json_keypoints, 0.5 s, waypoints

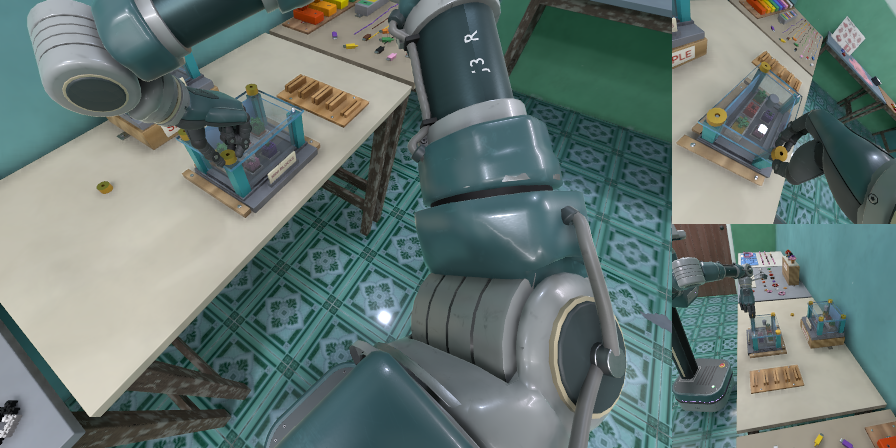R 496 -146 122, 0 1 -100, 24 -97 -1, 17, tips 15 28 124, 23 60 126, 6 60 125, -10 43 56, -22 42 51. Base. Head -41 57. Camera 107 -49 454, 41 -36 -84, -65 -76 0
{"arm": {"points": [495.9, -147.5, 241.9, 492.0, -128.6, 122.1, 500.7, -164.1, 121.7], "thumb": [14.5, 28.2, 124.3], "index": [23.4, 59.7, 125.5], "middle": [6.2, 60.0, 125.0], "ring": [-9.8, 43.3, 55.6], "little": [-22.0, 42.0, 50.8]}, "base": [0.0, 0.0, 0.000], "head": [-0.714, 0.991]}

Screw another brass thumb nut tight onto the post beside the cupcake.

{"arm": {"points": [494.6, -146.7, 241.6, 495.8, -135.6, 121.7, 493.7, -156.9, 121.6], "thumb": [17.6, 44.6, 120.1], "index": [21.7, 50.4, 122.4], "middle": [5.6, 53.3, 122.2], "ring": [-9.9, 42.6, 55.8], "little": [-21.5, 41.6, 51.2]}, "base": [-0.1, 0.0, 0.000]}
